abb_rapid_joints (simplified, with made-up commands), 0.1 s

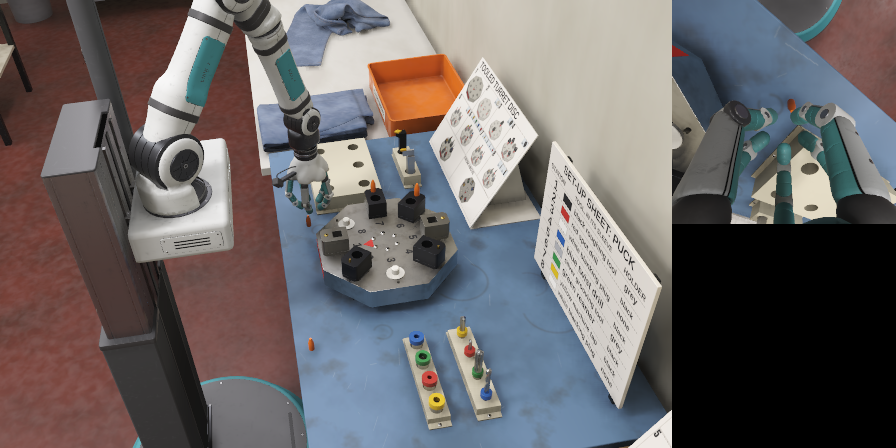R joints -38 31 133 -1 17 -33, 351 227 80, 0 -1 -100, 31 95 -1, 35, tips 0 -26 147, 24 -8 147, 15 21 147, -15 21 146, -25 -8 146. Torso joints 818. Base. Camera 278 -1206 1192, 7 77 -64, 99 -14 -6
MoveAbsJ [-38.0,30.9,132.5,-1.0,16.7,-33.0], v10, fine, tool0;
g_MoveTo 35.2;
Set_thumb [0.0,-25.7,146.6];
Set_index [24.3,-7.5,146.9];
Set_middle [14.8,20.9,146.8];
Set_ring [-15.0,20.6,146.5];
Set_little [-24.7,-7.7,146.4];
Set_torso [818.4];
Set_base [0.0,0.0,0.0];

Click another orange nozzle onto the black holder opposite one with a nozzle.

MoveAbsJ [-39.6,33.9,132.8,0.1,13.4,-32.5], v200, fine, tool0;
g_MoveTo 35.7;
Set_thumb [0.0,-26.0,146.7];
Set_index [24.7,-7.5,147.0];
Set_middle [14.5,20.2,146.6];
Set_ring [-15.2,20.2,146.9];
Set_little [-24.7,-7.5,146.5];
